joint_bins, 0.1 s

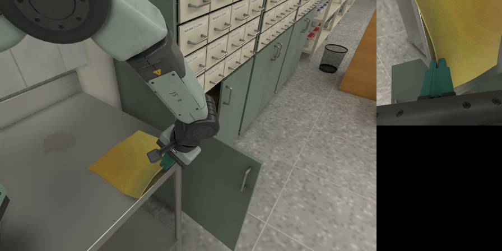R joints 90 64 15 88 9 45 -45, 159 -487 904, 30 31 -90, 63 64 43, 2. Camera -292 -459 1407, 76 -14 -63, -17 -99 2

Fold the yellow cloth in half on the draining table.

111 117 117 142 123 112 142 1
